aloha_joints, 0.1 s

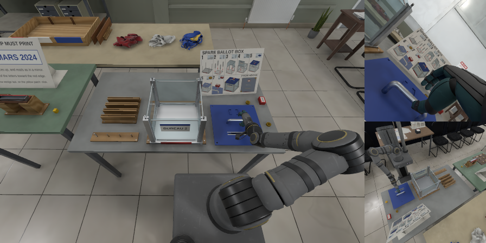R joints 71 64 35 115 -43 -40 -20, 511 -176 98, 50 0 -87, 87 0 50, 36, tips 12 15 104, 18 64 106, 3 63 105. Torso joints 580. Base. Head 0 56. Camera 10 158 820, 56 0 -83, 0 -100 0
[1.239, 1.120, 0.608, 1.999, -0.757, -0.692, -0.345, 0.45, 0.012, 0.015, 0.104, 0.018, 0.064, 0.106, 0.003, 0.063, 0.105, 0.580, 0.000, 0.000, 0.000, -0.001, 0.978]

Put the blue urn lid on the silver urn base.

[1.212, 1.165, 0.598, 1.950, -0.757, -0.691, -0.350, 0.45, 0.012, 0.015, 0.105, 0.017, 0.064, 0.106, 0.004, 0.063, 0.106, 0.580, 0.000, 0.000, 0.000, -0.002, 0.978]
